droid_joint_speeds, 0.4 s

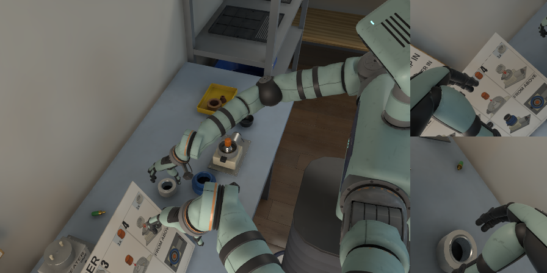R joints 71 13 -71 62 55 -71 81, 577 50 56, 0 0 -100, 98 19 0, 70, tips 13 -2 105, 20 80 105, 5 80 105. L joints -6 110 21 132 102 -70 74, 382 326 308, 0 0 -100, -100 0 0, 81, tips 13 10 103, 18 -89 104, 3 -90 105. Torso joints 314. Base. Camera 168 637 990, 28 -63 -73, -93 -37 -4

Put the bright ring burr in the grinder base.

[-0.04, -0.08, -0.12, -0.18, -0.08, 0.21, -0.02, 0.27, 0.000, 0.013, 0.000, 0.000, -0.021, 0.000, 0.000, -0.015, 0.000, 0.00, 0.00, 0.00, 0.00, 0.00, 0.00, 0.00, 0.00, 0.000, 0.000, 0.000, 0.000, 0.000, 0.000, 0.000, 0.000, 0.000, 0.001, 0.000, 0.000, 0.000]
